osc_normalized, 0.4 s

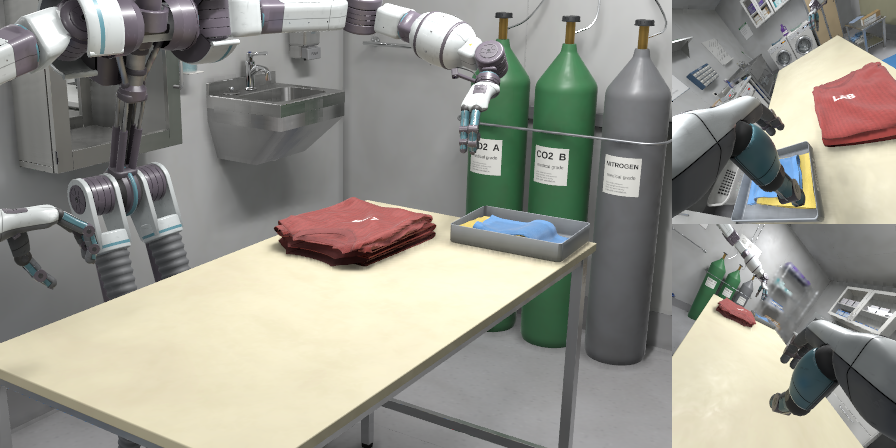R 576 -609 183, 18 47 -87, 30 81 50, 60, tips 21 18 153, 30 98 155, 6 98 155. L 657 565 229, 7 -13 -99, -40 91 -15, 111, tips 21 8 153, 30 -124 155, 6 -124 155. Base. Camera 2035 -1505 764, -64 71 -29, 74 67 0

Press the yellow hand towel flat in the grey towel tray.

[0.000, 0.000, 0.000, 0.000, 0.000, 0.000, -0.01, 0.000, 0.000, 0.000, 0.000, 0.000, 0.000, 0.000, 0.000, 0.000, -0.287, -0.086, 0.143, -0.062, -0.031, 0.123, -0.88, 0.000, 0.000, 0.000, 0.000, 0.000, 0.000, 0.000, 0.000, 0.000, 0.000, 0.000, 0.000]
